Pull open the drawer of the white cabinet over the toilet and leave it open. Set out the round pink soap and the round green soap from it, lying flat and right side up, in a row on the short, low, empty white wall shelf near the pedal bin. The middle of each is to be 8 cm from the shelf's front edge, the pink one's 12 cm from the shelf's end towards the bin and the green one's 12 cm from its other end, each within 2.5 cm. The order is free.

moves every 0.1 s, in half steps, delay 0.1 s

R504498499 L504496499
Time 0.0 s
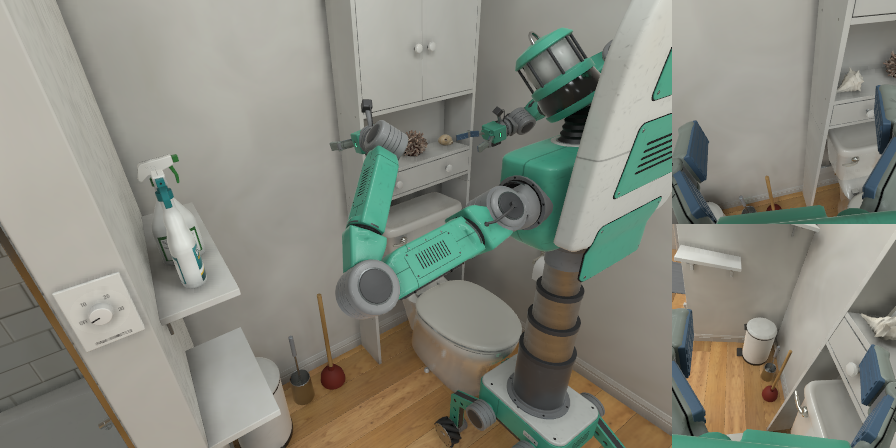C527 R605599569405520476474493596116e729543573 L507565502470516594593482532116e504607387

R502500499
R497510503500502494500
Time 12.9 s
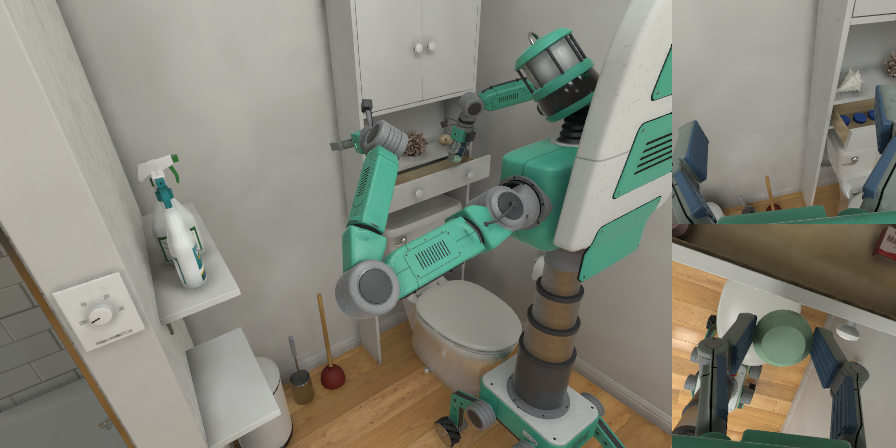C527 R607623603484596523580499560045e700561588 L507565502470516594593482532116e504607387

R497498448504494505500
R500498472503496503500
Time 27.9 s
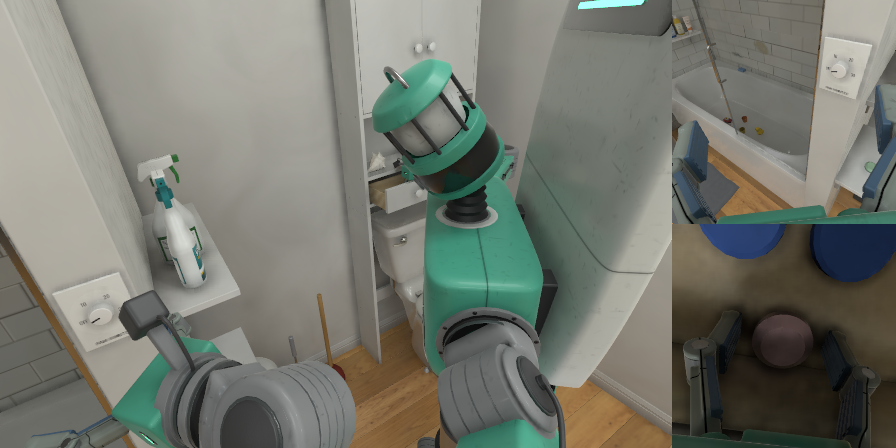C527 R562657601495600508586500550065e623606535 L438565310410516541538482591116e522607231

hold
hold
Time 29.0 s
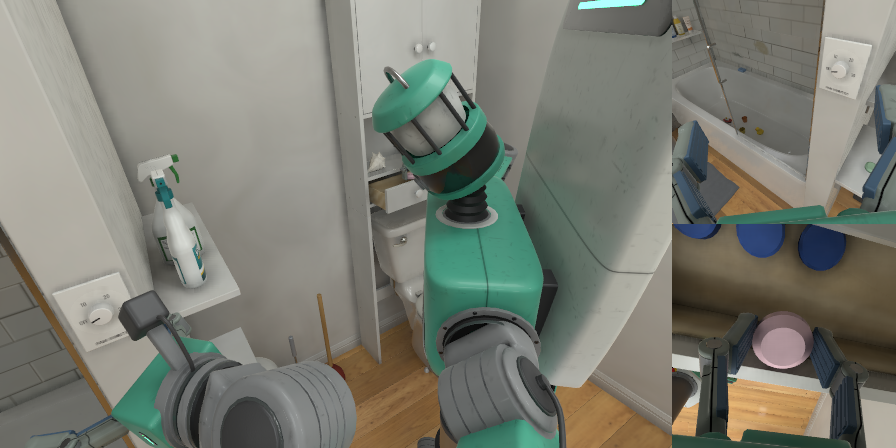C527 R561633601494599510586501550044e621605537 L438565310410516541538482591116e522607231

R439450442511494507500
R426476428514494508500
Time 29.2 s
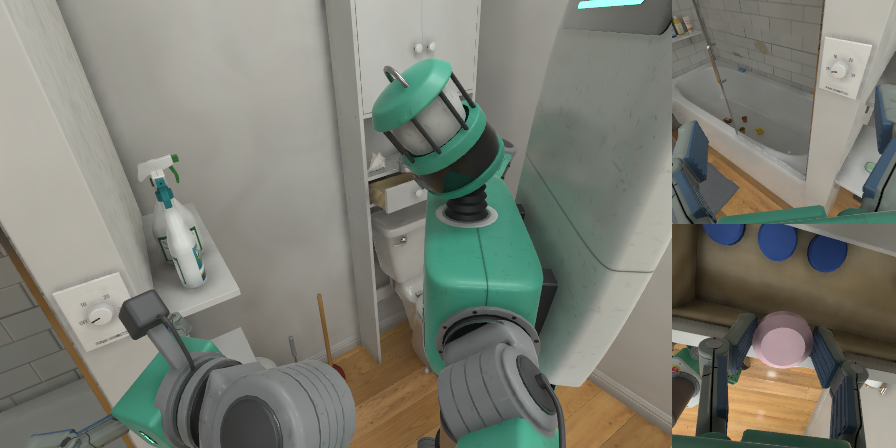C527 R556626597492599514586500552044e620602538 L438565310410516541538482591116e522607231

R420490423512494510500
R421498421512494508500
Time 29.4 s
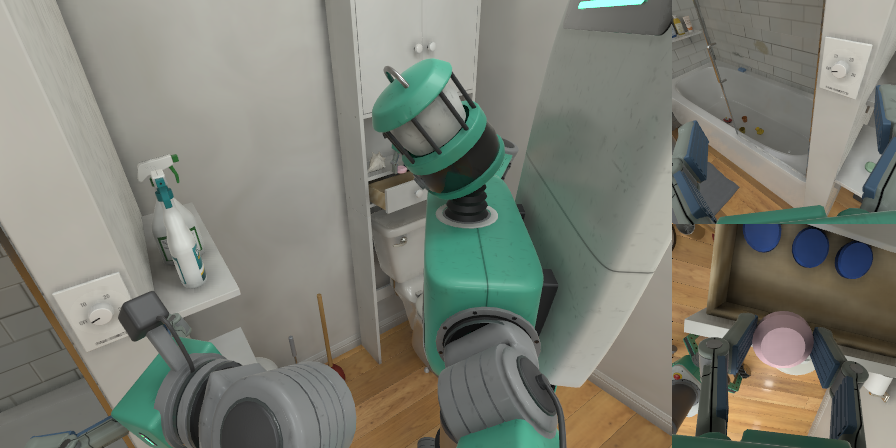C527 R548624589489598519585499553044e620602537 L438565310410516541538482591116e522607231

R422502418509492507500
R423504416507492508500
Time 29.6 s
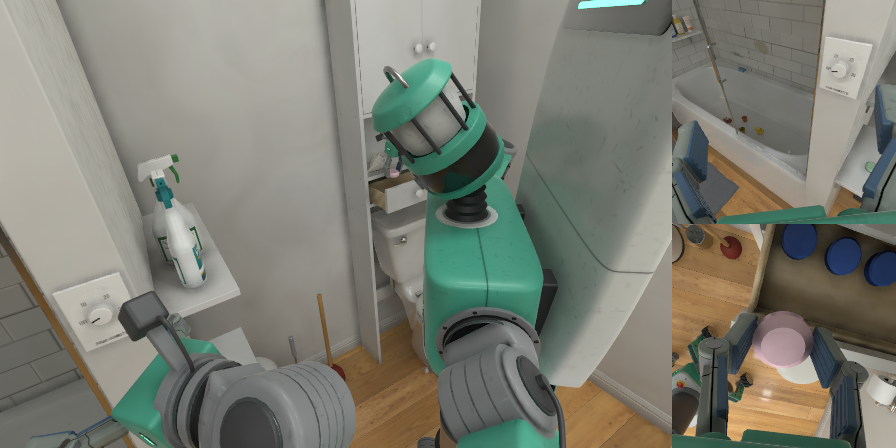C527 R539624581486596523583499555044e620602537 L438565310410516541538482591116e522607231

R427506414505492507500
R428510412501492504500
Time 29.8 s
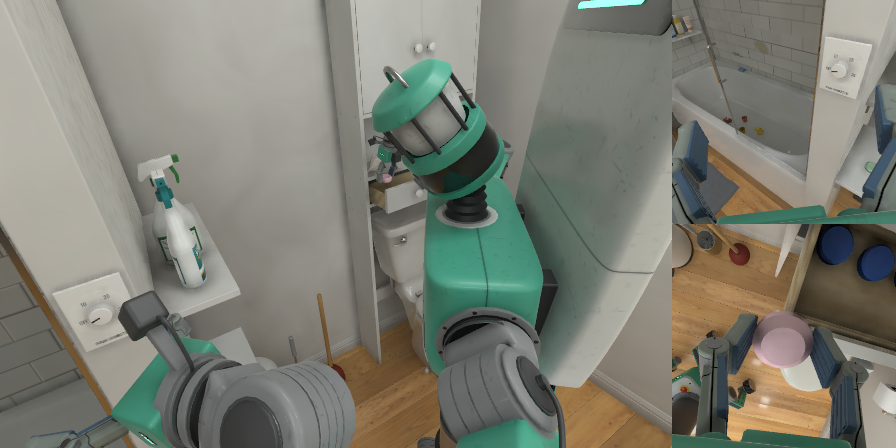C527 R531625572483595525582500558044e618602539 L438565310410516541538482591116e522607231

R430514411501490502500
R430514411501490502500
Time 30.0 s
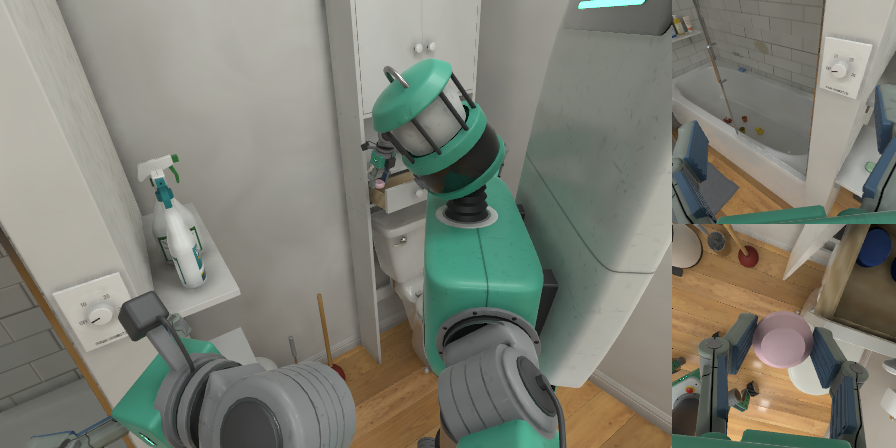C527 R524626563481595525580500560044e615602541 L438565310410516541538482591116e522607231

R433514412501490502500
R434518411501488502500
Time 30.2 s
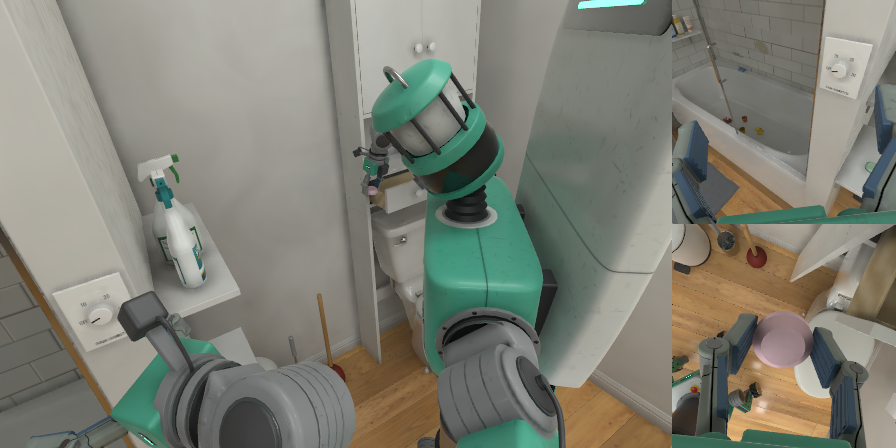C527 R516628553480595526578500563044e610601543 L438565310410516541538482591116e522607231

R434522411499484503500
R435524413499482503500
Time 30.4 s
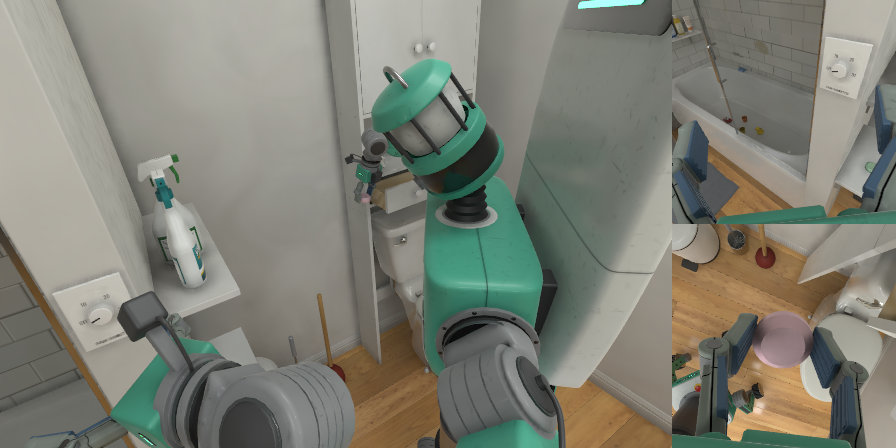C527 R509631544478594525574500567044e603600546 L438565310410516541538482591116e522607231

R436526415501480504500
R436530415501476504500
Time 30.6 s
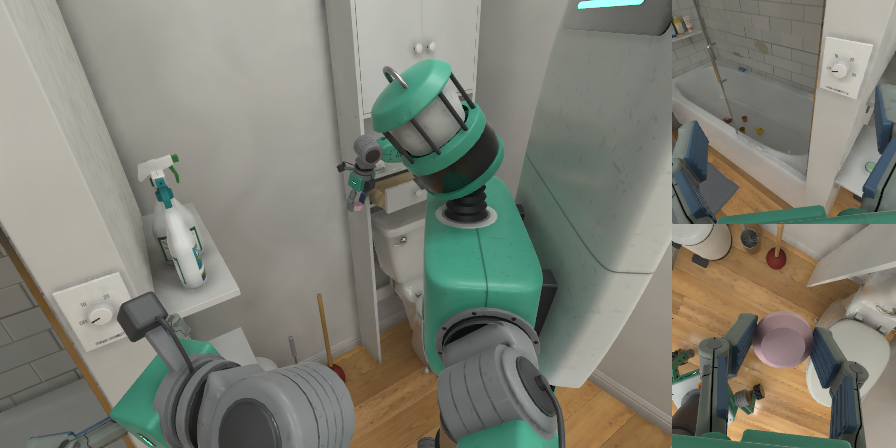C527 R502634535476594523570500572044e595599549 L438565310410516541538482591116e522607231

R436532415499474503500
R437534417499474503500
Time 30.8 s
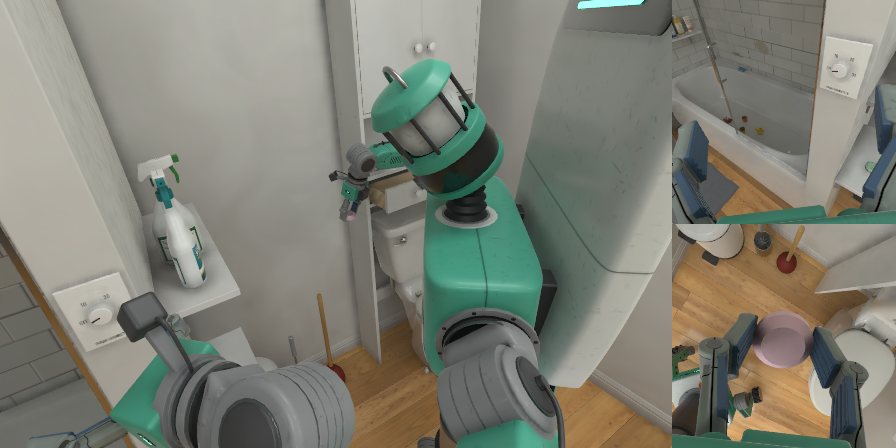C527 R495637525473594522563500578044e587598551 L438565310410516541538482591116e522607231

R437534417500472504500
R438536416500470504500
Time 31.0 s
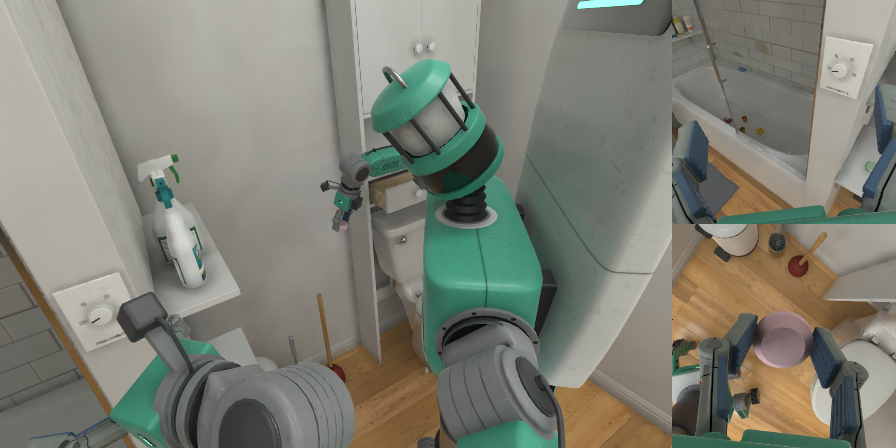C527 R487641516470594519555501584044e577598552 L438565310410516541538482591116e522607231

R441538418501468504500
R439540418501466504500e409512492 Le498500501
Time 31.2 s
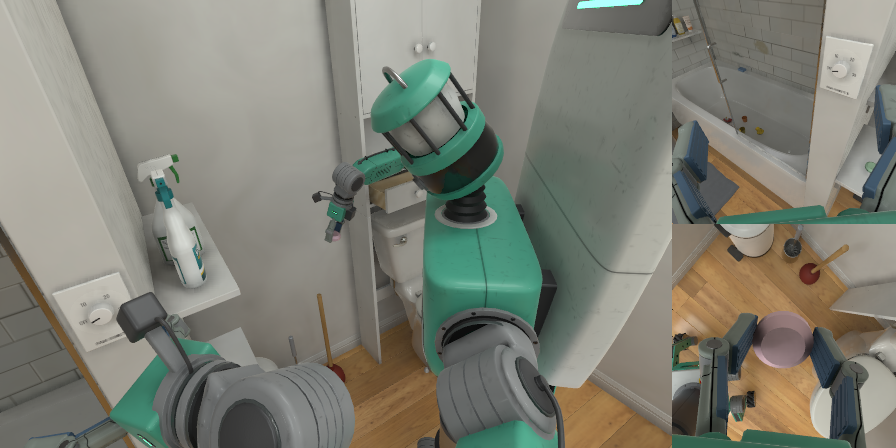C527 R481646507467593515545501589044e567598552 L438565310410516541538482591116e522607231

R439542418500466504500e408516488
R438542421500466504500e414522481
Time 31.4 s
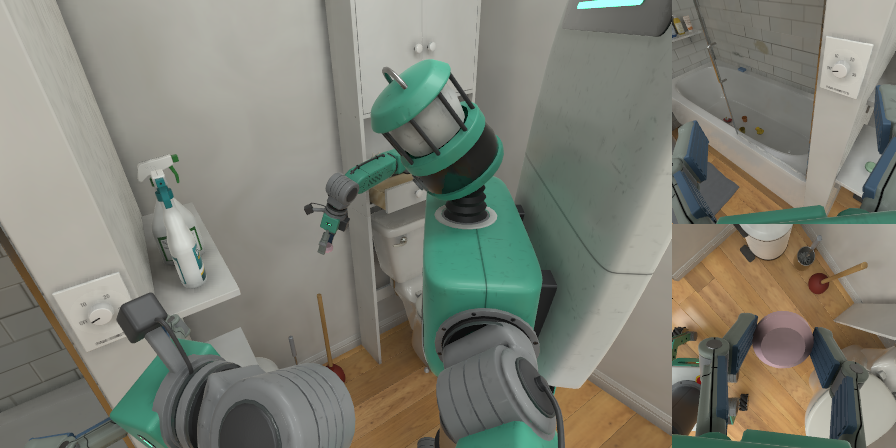C527 R474651498465593512533501594044e557599551 L438565310410516541538482591116e522607231

R438540421500466504500
R440540420500466504500
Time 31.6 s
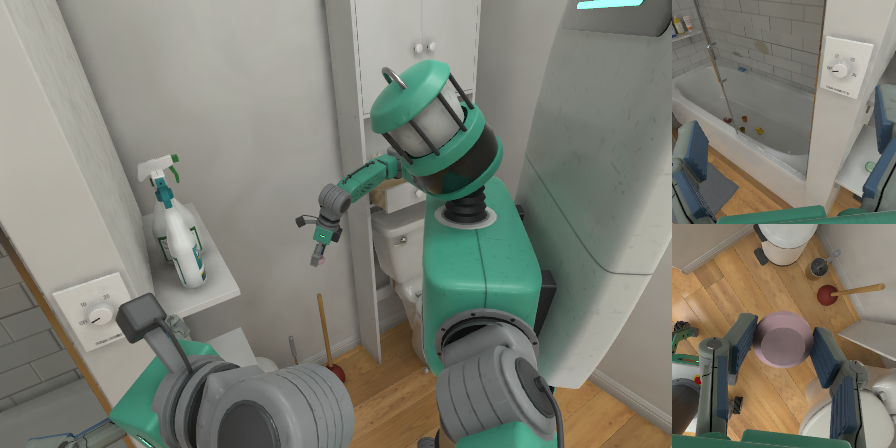C527 R467655490463592507521501598044e547601549 L438565310410516541538482591116e522607231

R440540420500464504500
R438540421500464504500e419526460
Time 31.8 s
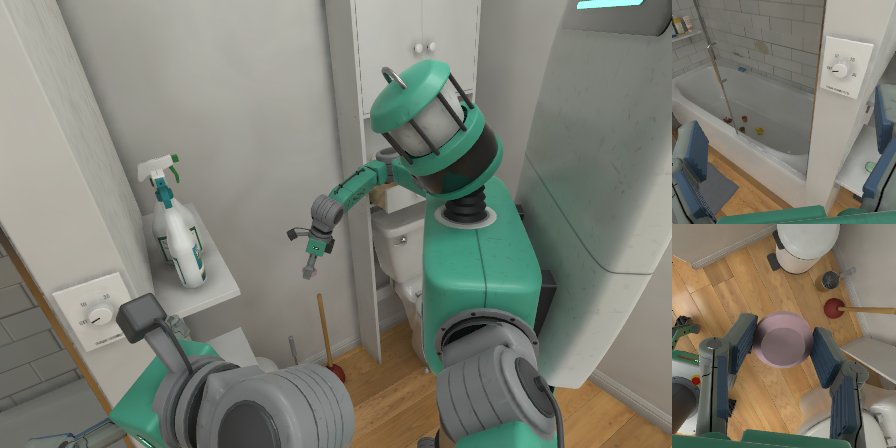C527 R460660480461592502509501600044e537603546 L438565310410516541538482591116e522607231

R439542423500466504500e421530455
R439542423500468504500e424528452
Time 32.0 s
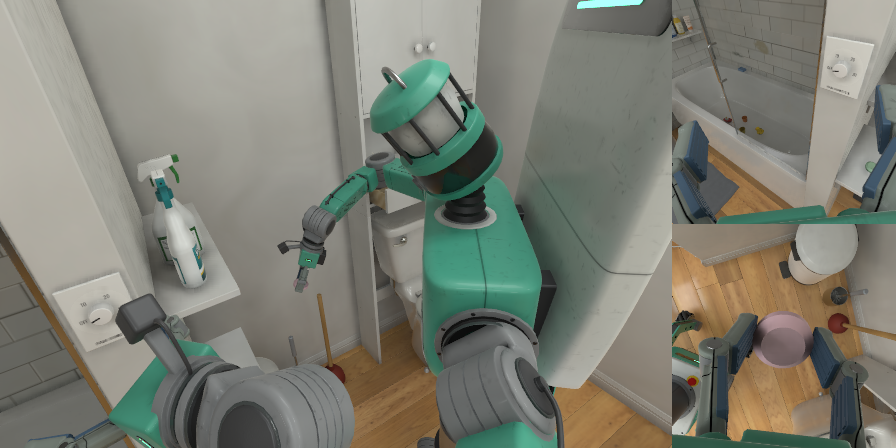C527 R454665472461592497495501600044e528605541 L438565310410516541538482591116e522607231

R437540423500468504500e426528447
R431536426501472504500e427522442
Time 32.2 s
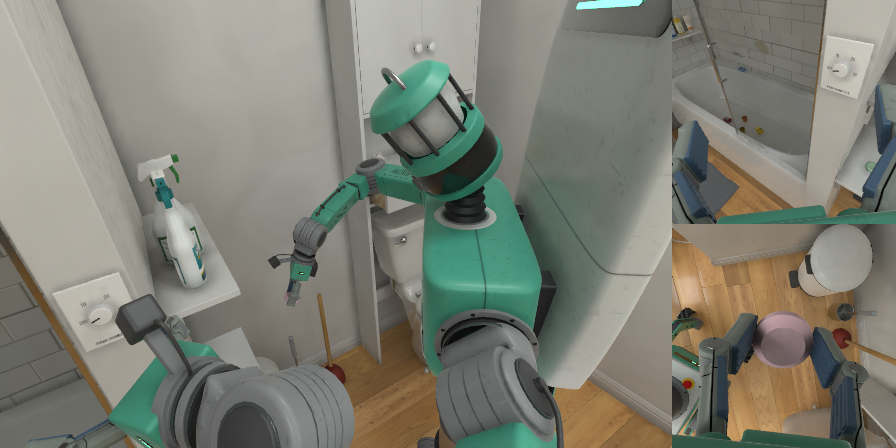C527 R447670463460591492484501599044e520608536 L438565310410516541538482591116e522607231

R427534431501476504500e428522435
R421532434499480503500e434522433
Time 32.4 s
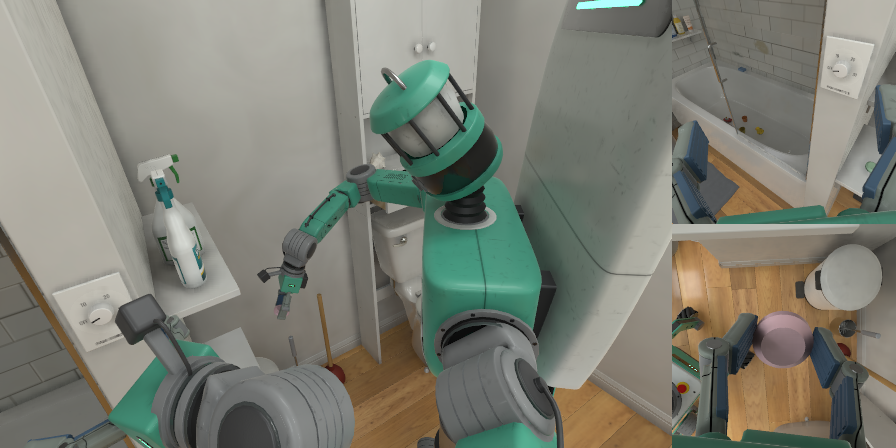C527 R439674454461591489474500597044e512610530 L438565310410516541538482591116e522607231

R418528437499482503500e436522426
R416526442501486502500e438520421
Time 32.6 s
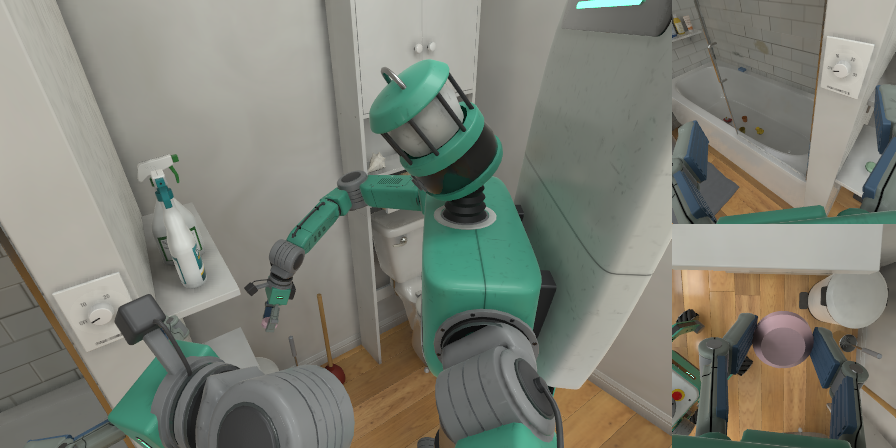C527 R431678447462591486467501594044e505613522 L438565310410516541538482591116e522607231

R411522446501490502500e442520415
R410520449501492502500e446518409
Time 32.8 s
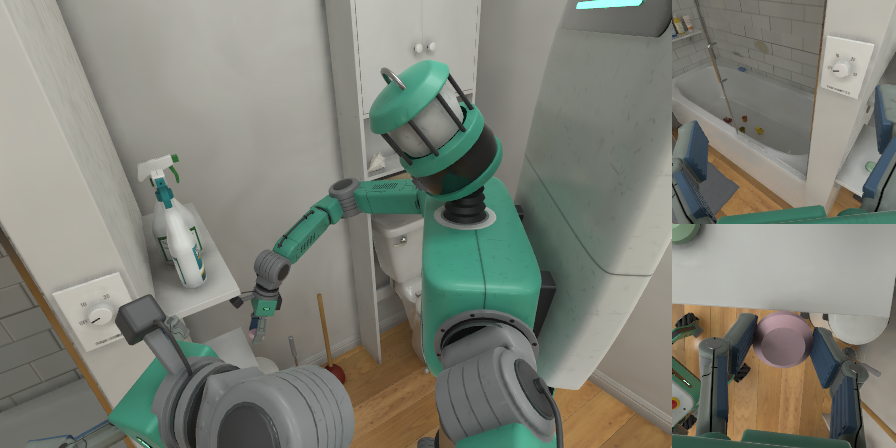C527 R421681440463591484462500593044e498615514 L438565310410516541538482591116e522607231

R413518450501492502500e451520403
R432522462500494500500
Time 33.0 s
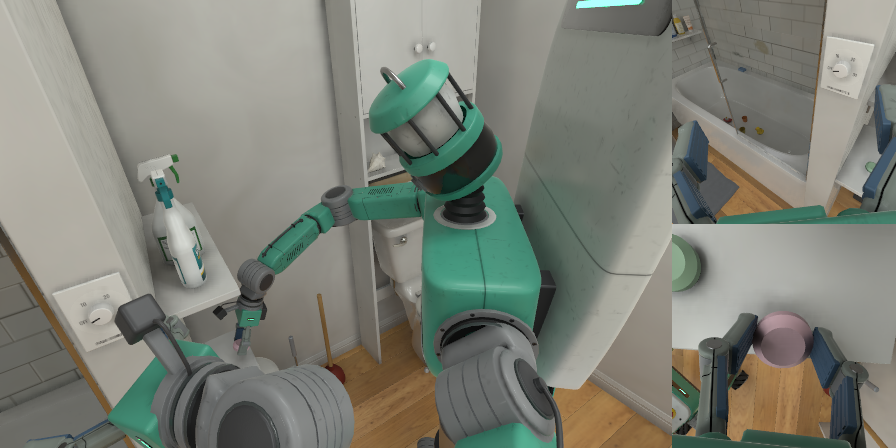C527 R411684434463591483459500591044e492616504 L438565310410516541538482591116e522607231

R452526475501498497500
R473522491
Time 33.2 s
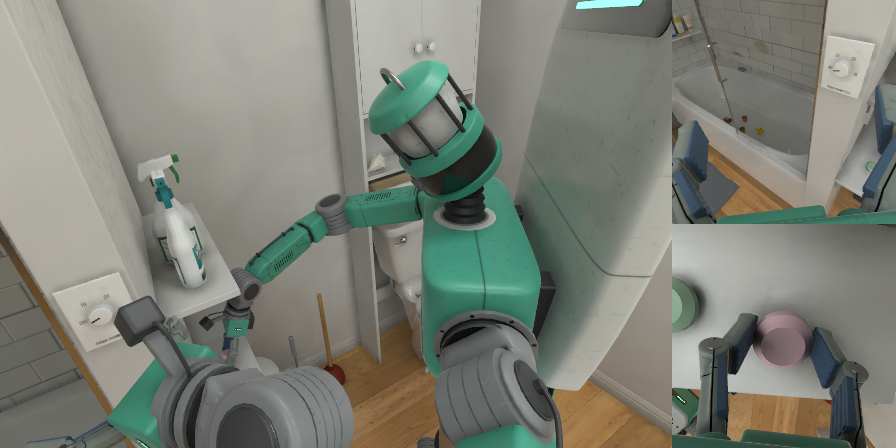C527 R405687429465592483457501590044e488619495 L438565309410516541538482591116e522607231

R487518499501500497500
R496510506
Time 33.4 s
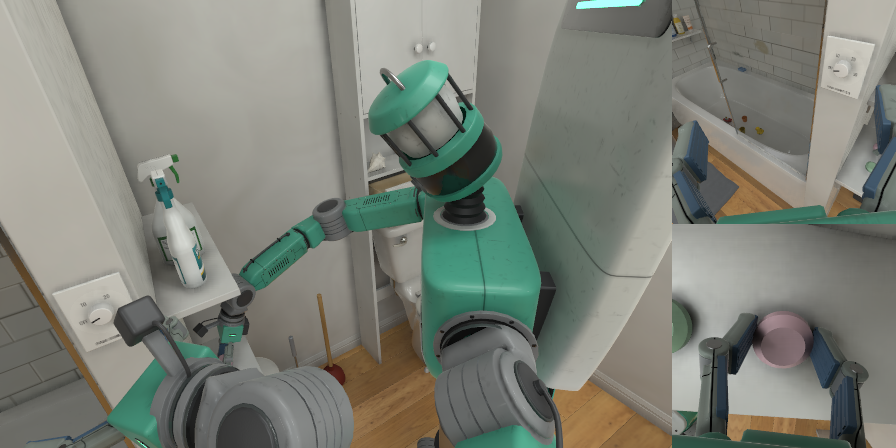C527 R402690428465592483458501591044e487620489 L438565309410516541538482591116e522607231

R502504506502500499500
R502504506
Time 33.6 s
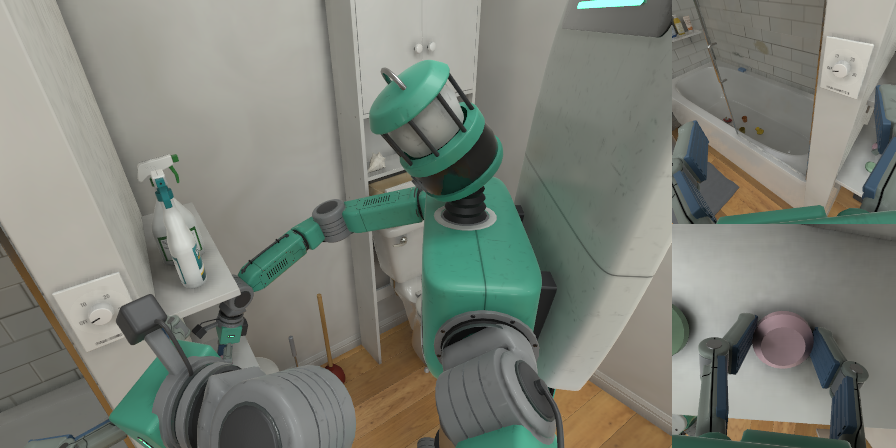C527 R402690428466593483457501590044e486620488 L438565310410516541538482591116e522607231

hold
R503498501
hold
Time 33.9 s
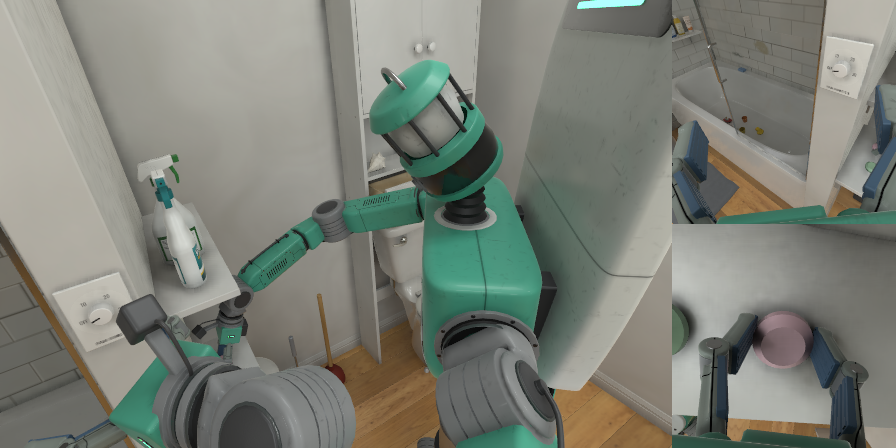C527 R402690428466593484457500590044e486620488 L438565310410516541538482591116e522607231

hold
hold
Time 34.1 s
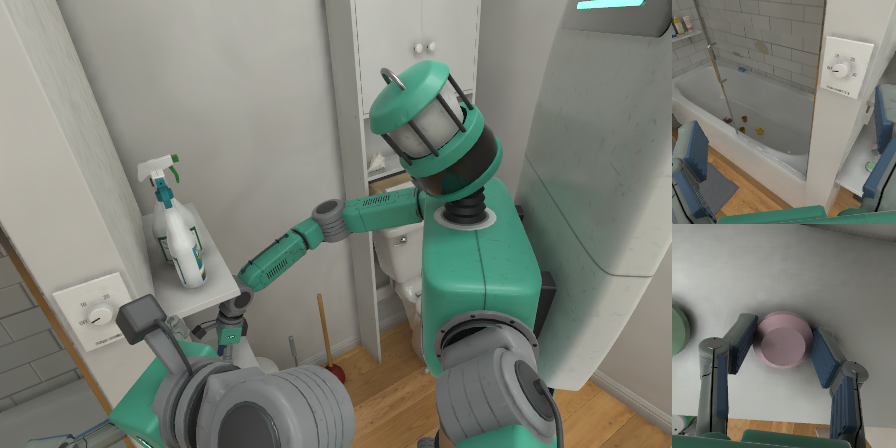C527 R402690428466593484457500590044e486620487 L438565310410516541538482591116e522607231

R501498504500500500521
hold
hold
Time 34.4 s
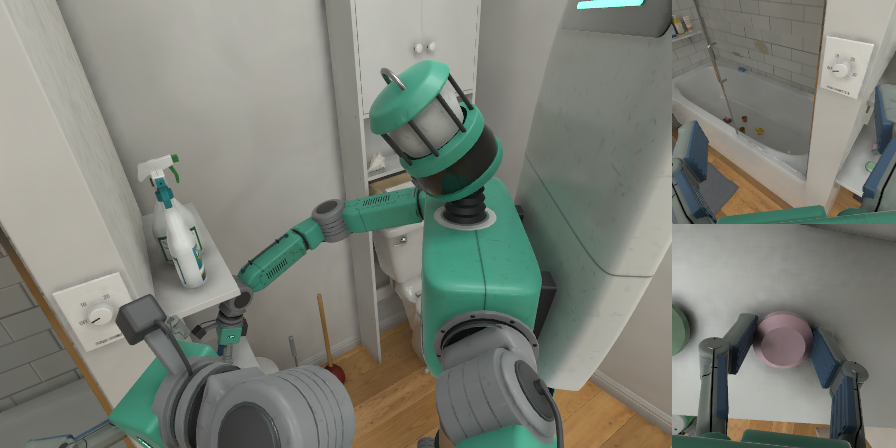C527 R402690428466593484457500590044e486620487 L438565310410516541538482591116e522607231

hold
hold
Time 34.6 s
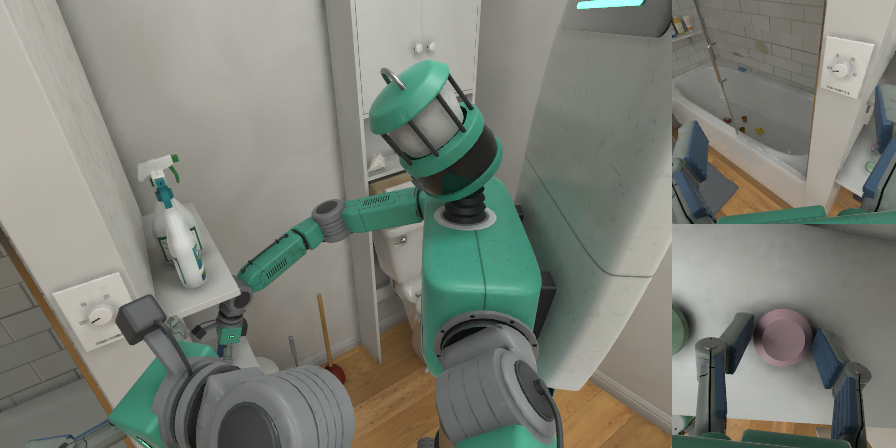C527 R402690428467593484457500590059e486620487 L438565310410516541538482591116e522607231

hold
R505494502
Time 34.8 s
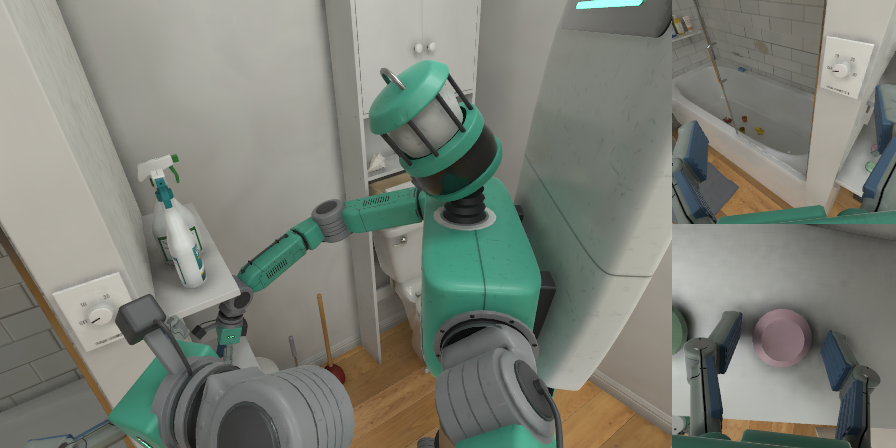C527 R402690428467593484457500590065e486620487 L438565310410516541538482591116e522607231

R516484509499500503500
R532472518498500505500
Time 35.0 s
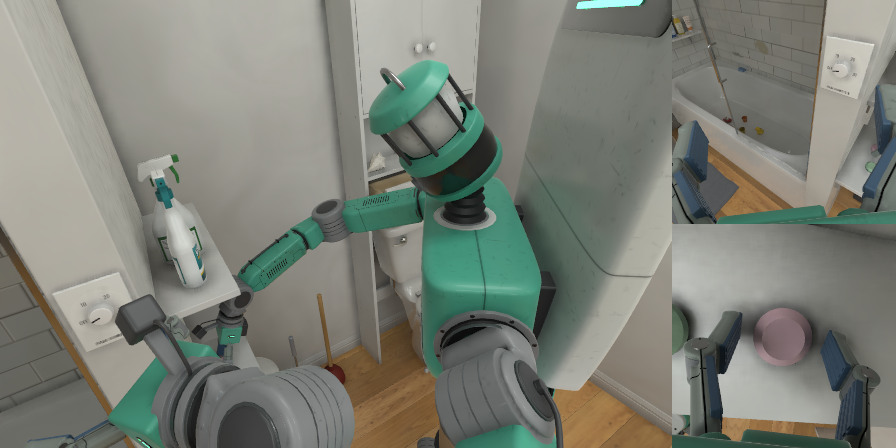C527 R402690428466593484457500590065e486620488 L438565310410516541538482591116e522607231

R555462533498502505500
R575458546498506505500e537480587
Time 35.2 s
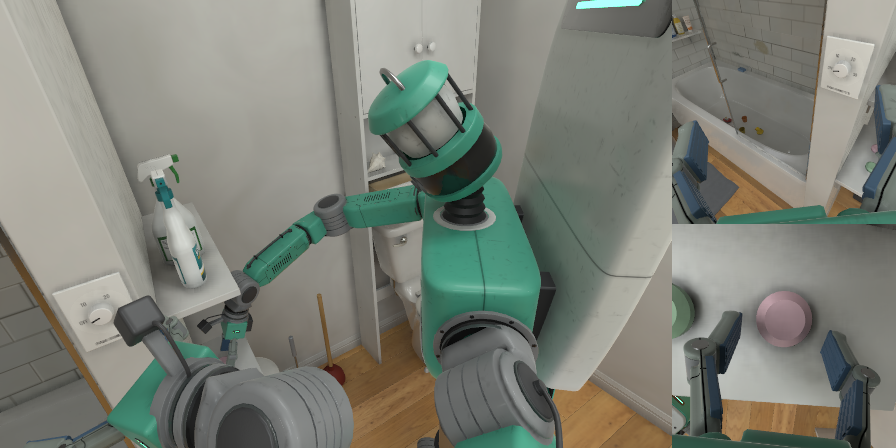C527 R406687430464592483458500591065e487618493 L438565310410516541538482590116e522607231

R587464555497508503500e547486591
R591472560498508501500e552486585
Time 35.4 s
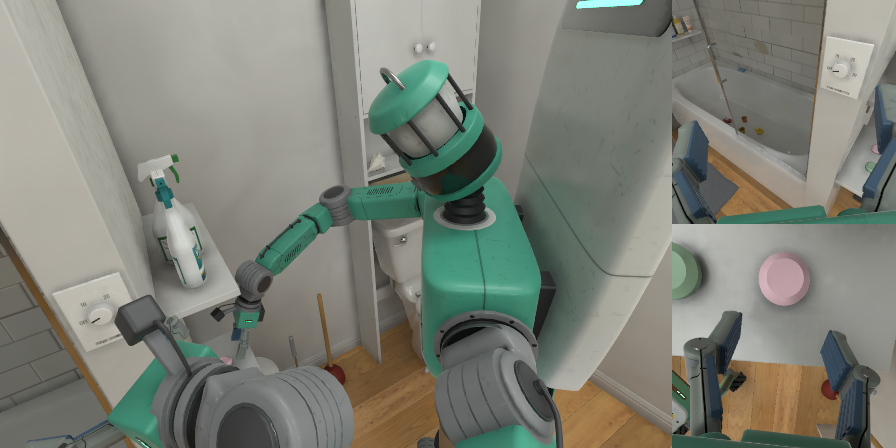C527 R417682437461591484461500592065e494615508 L438565310410516541539482590116e522607231

R591474560500508500500e553484578
R588476557500508500500e554486569
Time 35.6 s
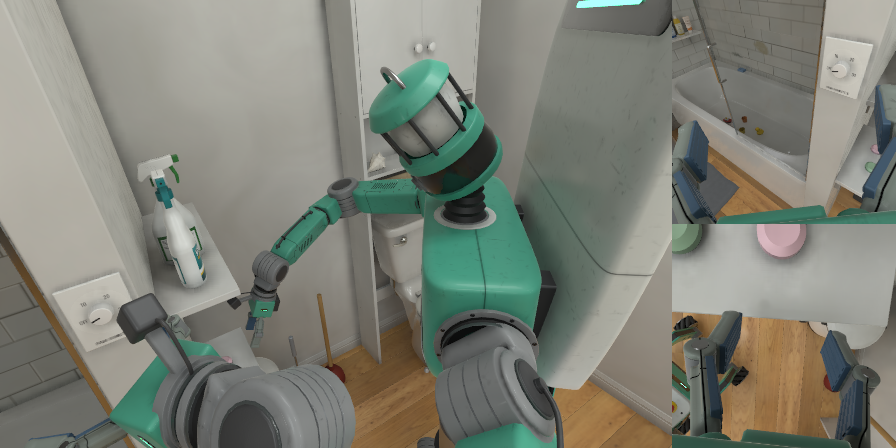C527 R424680442461591484463500593065e497614513 L438565310410516541539482591116e522607231

R570482544499506498500e546490553
R551486532499504498500e532494533
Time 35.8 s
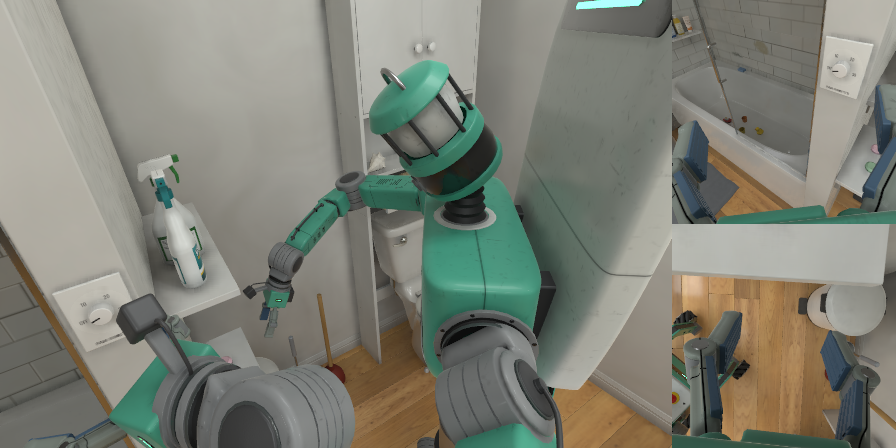C527 R433677448460590485466500594065e504612521 L438565310410516541539482591116e522607231

R528492517
hold
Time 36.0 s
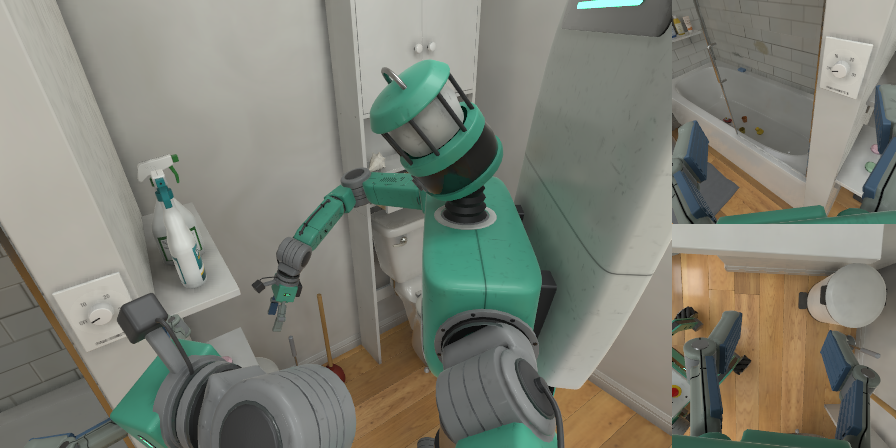C527 R438676451460590486467500594065e508612526 L438565310410516541538482591116e522607231

R503498501
hold
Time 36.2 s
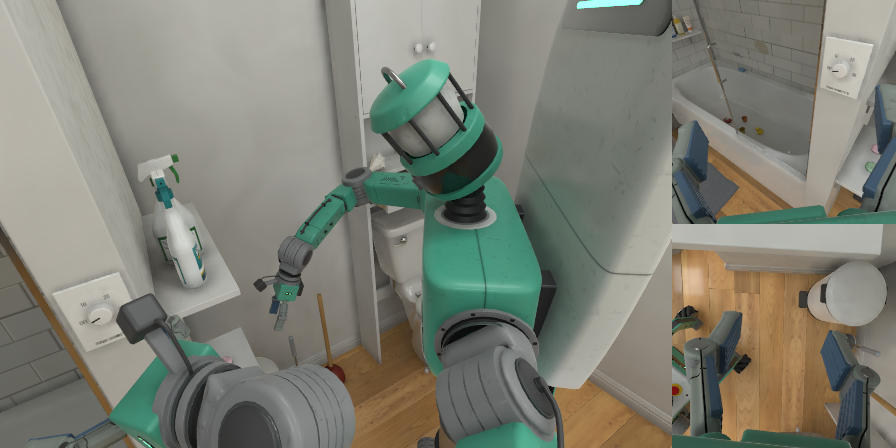C527 R438676451460591486467500594065e509611526 L438565310410516541538482591116e522607231

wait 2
R503498503
R502498506
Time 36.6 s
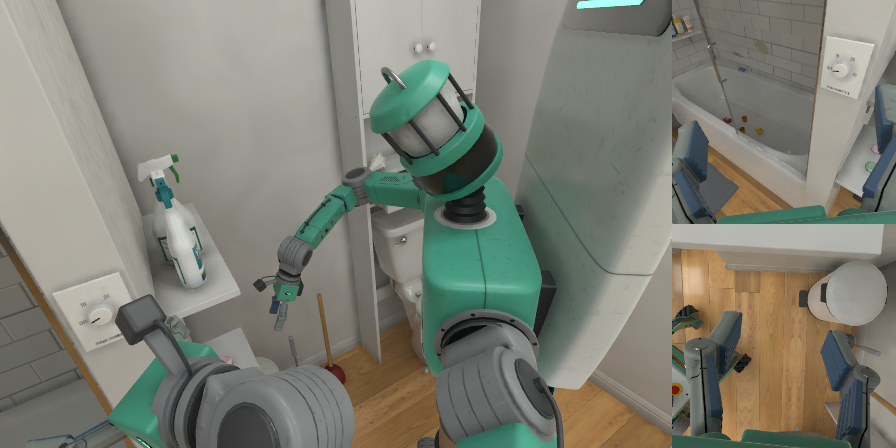C527 R438676451460591486467500594065e509611526 L438565310410516541538482591116e522607231

R502498506
hold
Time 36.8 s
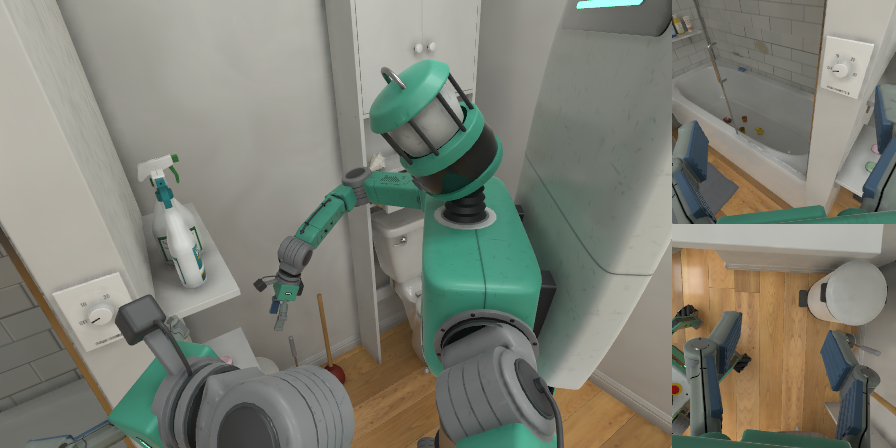C527 R438676451460591486467500594065e509611527 L438565310410516541538482591116e522607231

hold
hold
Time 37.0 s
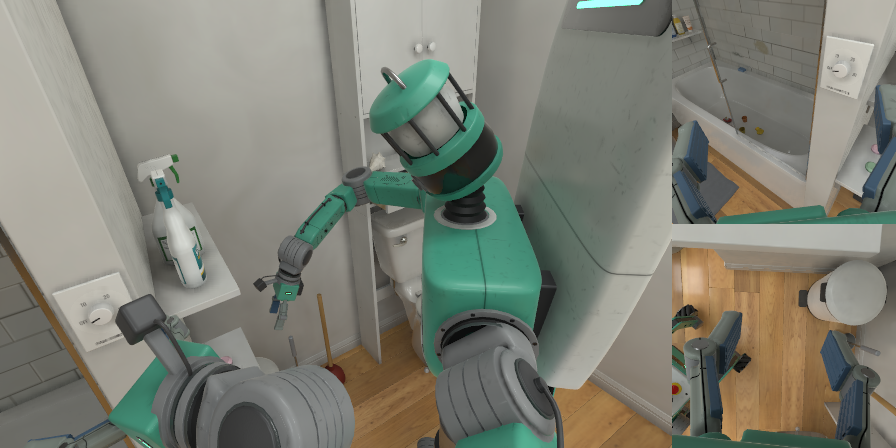C527 R438676452460591486467500594065e509611527 L438565310410516541538482591116e522607231

hold
hold
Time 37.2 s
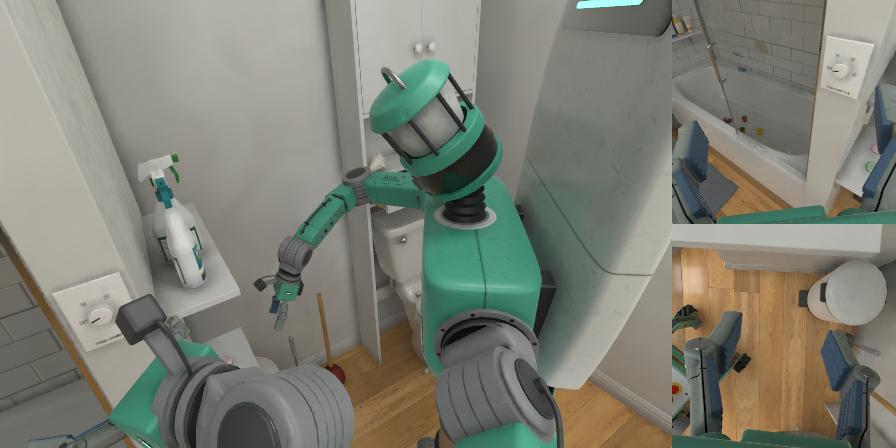C527 R438676452460591486467500594065e509611527 L438565310410516541538482591116e522607231

hold
hold
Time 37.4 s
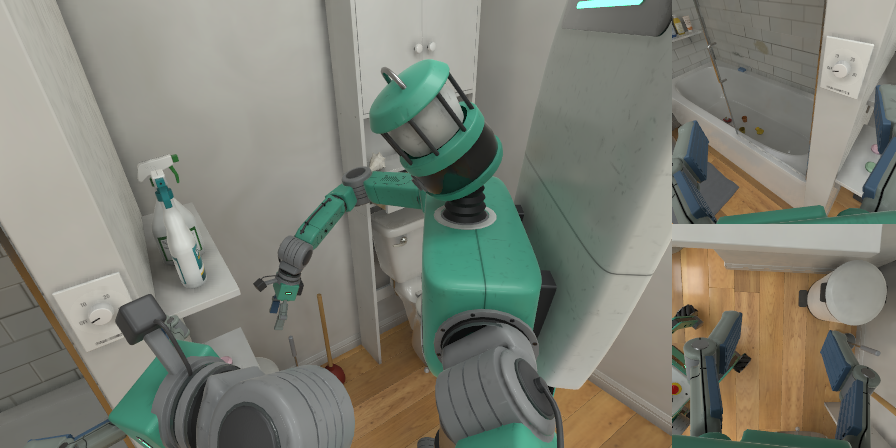C527 R438676452460591486467500594065e509611527 L438565310410516541538482591116e522607231

hold
hold
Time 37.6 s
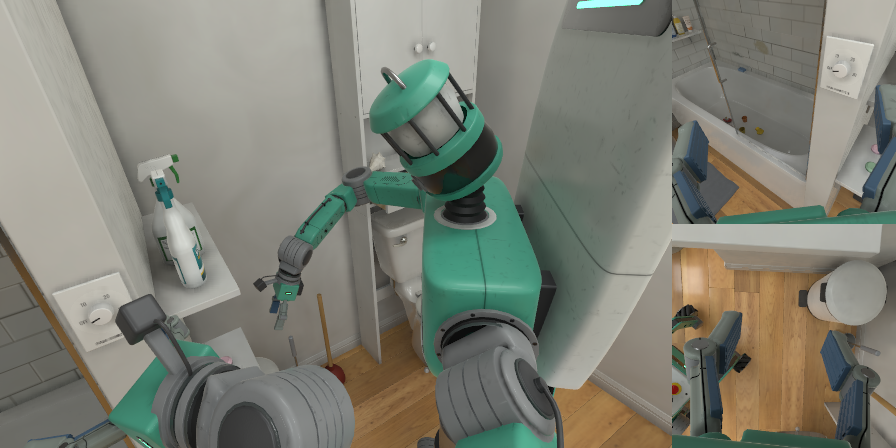C527 R438676452460591486467500594065e509611527 L438565310410516541538482591116e522607231

done
